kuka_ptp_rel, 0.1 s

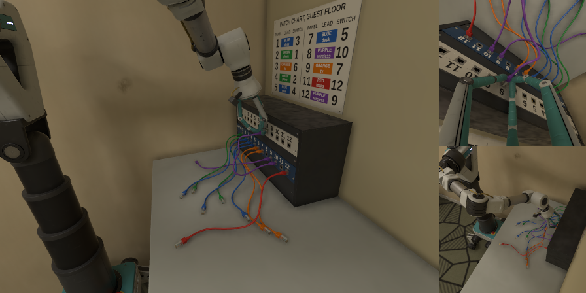R joints 102 25 -123 95 80 -47 -21, 704 -46 1013, 34 15 -93, -15 98 10, 6, tips 0 -21 199, 5 1 200, -3 1 200. Torso joints 481. Base. Camera 395 -685 1262, 22 89 -40, 96 -27 -6

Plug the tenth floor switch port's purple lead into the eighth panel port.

PTP_REL {A1 -0.04, A2 0.01, A3 -0.20, A4 0.00, A5 -0.53, A6 0.44, A7 0.40}
GRIP(17.4)
